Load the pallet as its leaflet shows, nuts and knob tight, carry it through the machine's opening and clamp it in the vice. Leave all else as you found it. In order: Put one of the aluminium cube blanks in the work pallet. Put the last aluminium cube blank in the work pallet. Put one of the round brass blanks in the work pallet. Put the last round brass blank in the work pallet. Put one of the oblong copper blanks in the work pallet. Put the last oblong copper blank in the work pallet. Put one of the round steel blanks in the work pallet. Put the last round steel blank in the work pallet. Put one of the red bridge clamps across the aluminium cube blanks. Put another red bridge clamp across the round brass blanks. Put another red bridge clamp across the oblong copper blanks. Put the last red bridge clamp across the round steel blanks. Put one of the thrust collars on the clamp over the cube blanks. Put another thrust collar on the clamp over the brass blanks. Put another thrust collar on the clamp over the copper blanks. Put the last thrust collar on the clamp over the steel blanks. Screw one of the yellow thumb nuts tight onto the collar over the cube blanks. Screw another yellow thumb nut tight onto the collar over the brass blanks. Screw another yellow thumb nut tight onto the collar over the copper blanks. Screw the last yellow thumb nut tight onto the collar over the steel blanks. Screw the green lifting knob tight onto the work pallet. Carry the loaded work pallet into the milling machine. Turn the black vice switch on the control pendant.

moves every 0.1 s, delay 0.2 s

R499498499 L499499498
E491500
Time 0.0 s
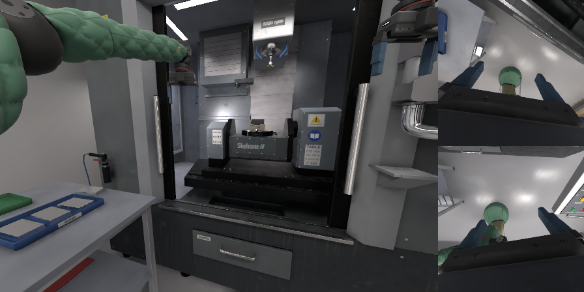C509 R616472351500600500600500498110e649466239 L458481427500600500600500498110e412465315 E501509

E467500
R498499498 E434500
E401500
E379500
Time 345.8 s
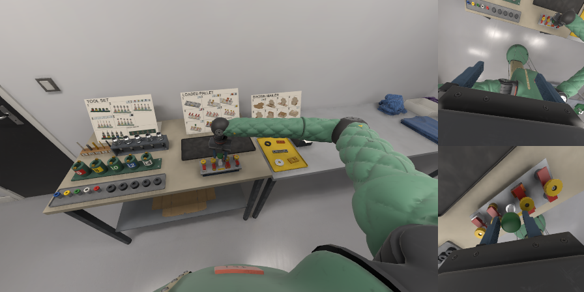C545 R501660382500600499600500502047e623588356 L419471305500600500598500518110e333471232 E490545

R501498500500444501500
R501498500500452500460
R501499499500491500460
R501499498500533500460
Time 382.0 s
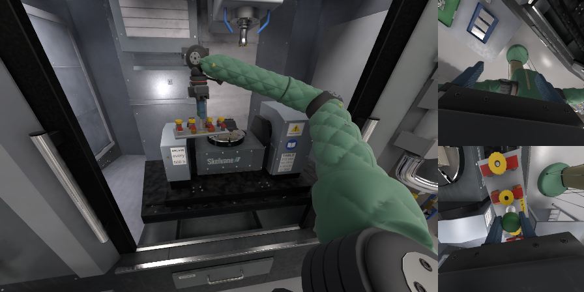C528 R481550408501600499535498406034e599533385 L395478262500600500582500558110e347478158 E465528

R525493541500508500500e501503500
R525492541499509500500e499502501
R525493542499507500500e496501502
R525495541500505500500e494501503
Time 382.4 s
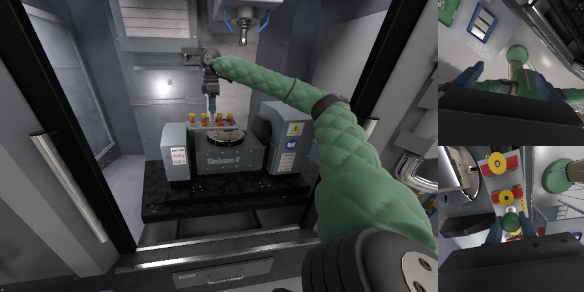C528 R492550427500600498523498403034e603536384 L395477262500600500582500558110e347478158 E465528

R525495540e492502504
R525495540500501500500e491501504
R525496540e489500505
R523496538e486498506
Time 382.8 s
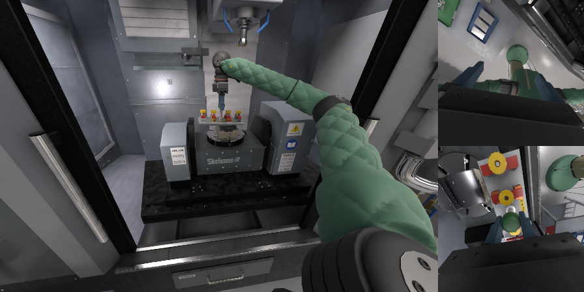C528 R505551449500600498515498401034e605537383 L395478261500600500582500558110e346478157 E465528

R519495532e485498506
R515495525e485499506
R509494515e486500506
R505493507e486498506
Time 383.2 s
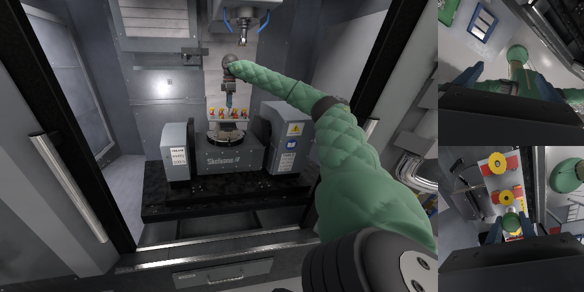C528 R515553465500600498514498401034e603537384 L395478261500600500582500558110e346478157 E465528

R501491502e488498504
Re488500505
hold
hold
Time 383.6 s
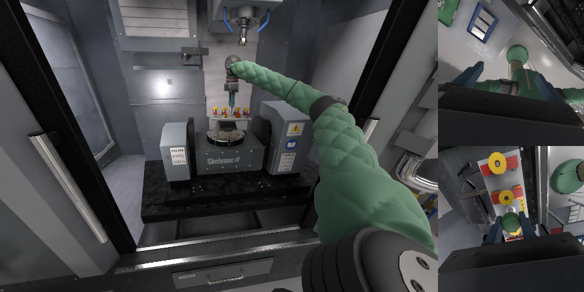C528 R517554470500600498514498401034e602537384 L394478261500600500582500558110e346479157 E465528

hold
hold
hold
R498491497
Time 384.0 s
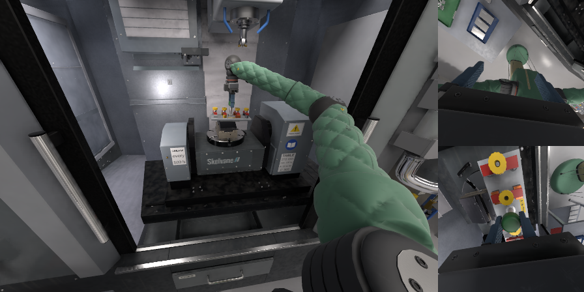C528 R517554470500600498515498401034e602538384 L395478261500600500582500558110e346479157 E465528

hold
hold
hold
hold
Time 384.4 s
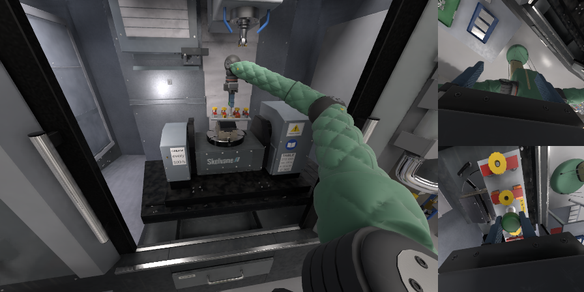C528 R516554470500600498515498401034e602538384 L395478261500600500582500558110e346479157 E465528

R499492501
R498493504
R497494510
R495495516e475495508
R494496520e469492511
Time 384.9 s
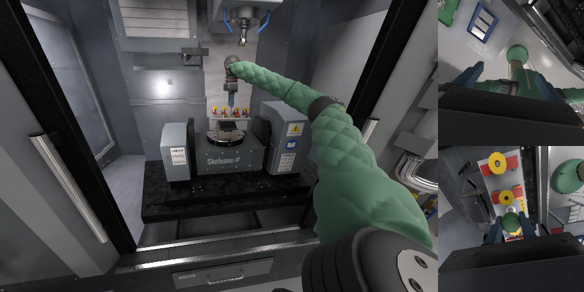C528 R516554472500600498515498401034e599538385 L395478261500600500582500558110e346479157 E465528

R494497522
R493497524
R494497523
R495496521
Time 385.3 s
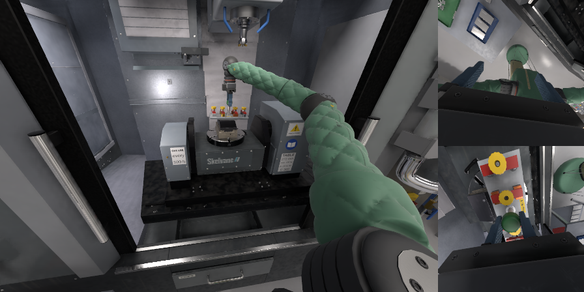C528 R514556482500600498515498401034e591535388 L395478261500600500582500558110e346478157 E465528

R496495518
R497494511
R497493505
hold
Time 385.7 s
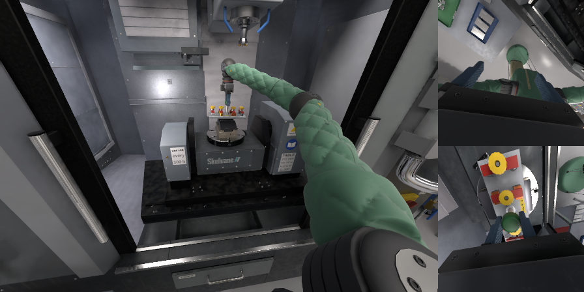C528 R512557491500600498515498401034e583535390 L395478261500600500582500558110e347478157 E465528

R500492498
hold
hold
hold
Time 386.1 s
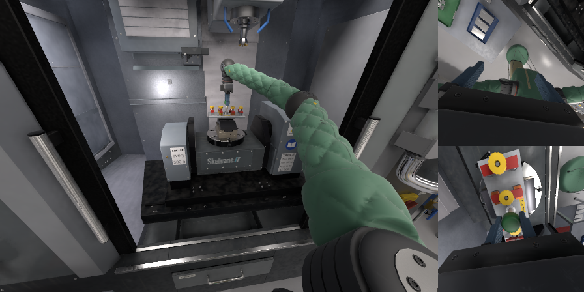C528 R512558493500600498515498401034e581534391 L395477261500600500582500558110e347478156 E465528

R499494497
R499496497500501500500
R499497497
R500497497
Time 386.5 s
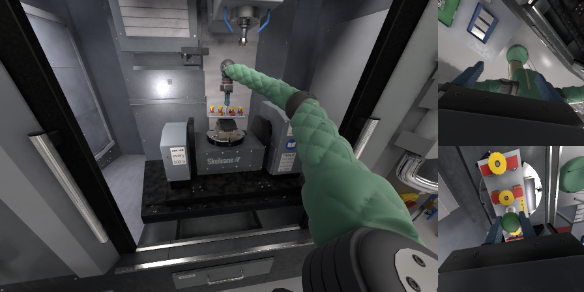C528 R511558493500600498514498401034e581535391 L395478261500600500582500558110e347478157 E465528

R500496496
R500497496
R500497497
R500497498
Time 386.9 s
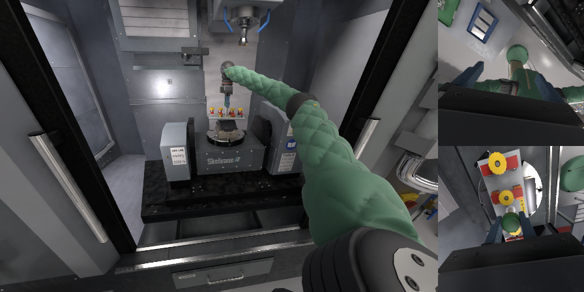C528 R511561493500600498514498401034e581536391 L395477261500600500582500558110e347478157 E465528

R500497498
R500499498
R501501498
R502492498
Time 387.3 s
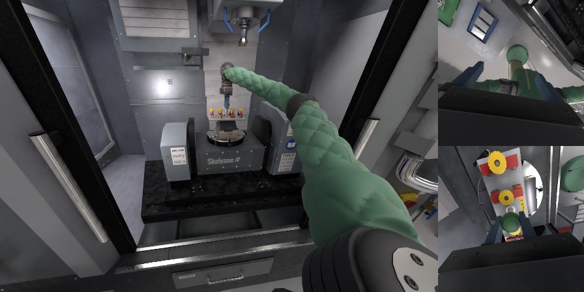C528 R511562493500600498514498401034e582537392 L395478261500600500582500558110e347478157 E465528

hold
hold
hold
hold
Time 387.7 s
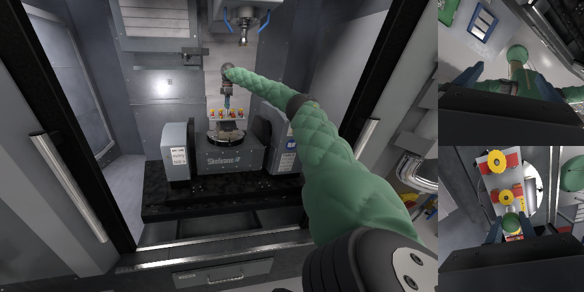C528 R512562493500600497514497401034e582537391 L395478262500600500582500558110e347478157 E465528

hold
R500497497500500500522
hold
hold
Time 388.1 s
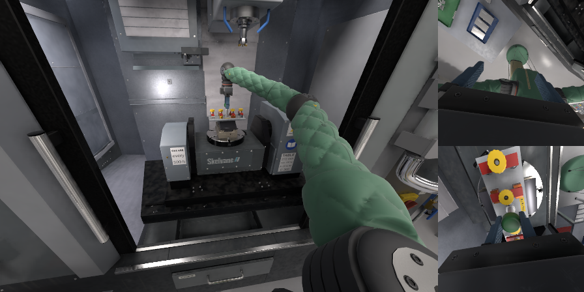C528 R511562493500600498514498401034e582537391 L395478261500600500582500558110e347479157 E465528

hold
R500496500
R500482500
R500473492500497500500
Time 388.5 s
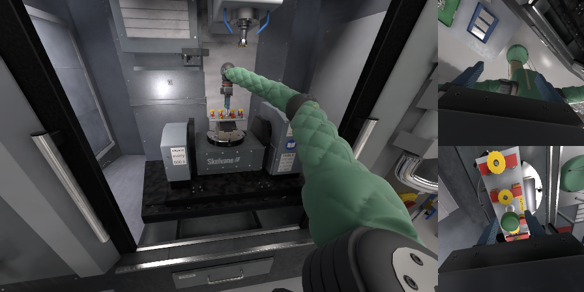C528 R512561494500600498514498401056e581537392 L395478262500600500582500558110e347478159 E465528

R502476475502492500500 L499499496
R503486459503488500500
R501493450504485500500
R493498448504483500496
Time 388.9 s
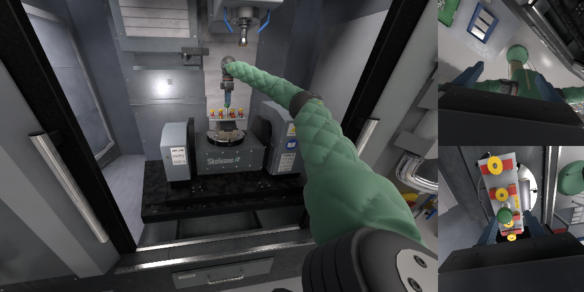C528 R513553485500600500524500403056e590535389 L395478261500600500582500558110e347478157 E465528

R484502450504482500500
R476504450504482500494e514504495
R474503450504482500500
R475502450503482500497
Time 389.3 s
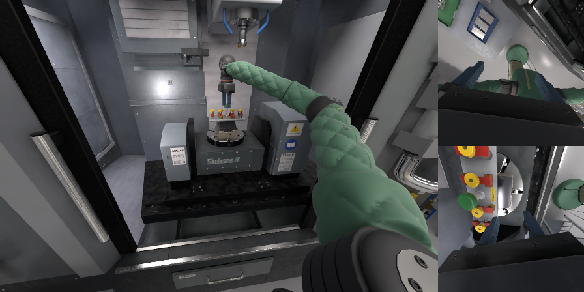C528 R506554464500600508548507413050e601538386 L395478262500600500582500558110e346478159 E465528

R476503449503482500500
R477502449504482500500
R478502448504482500500
R477502449504482501495e499499500
